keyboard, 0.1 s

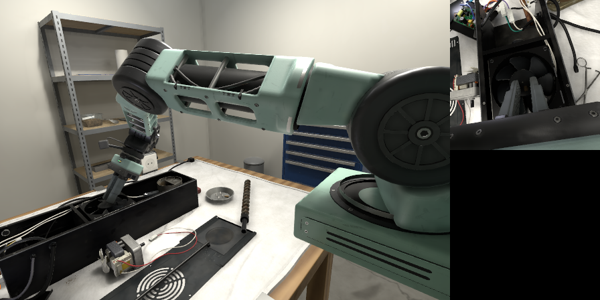R -350 317 622, -42 79 -45, -73 0 69, 18. Camera 436, -1 28 96, 100 3 0

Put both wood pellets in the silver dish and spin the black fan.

> x12
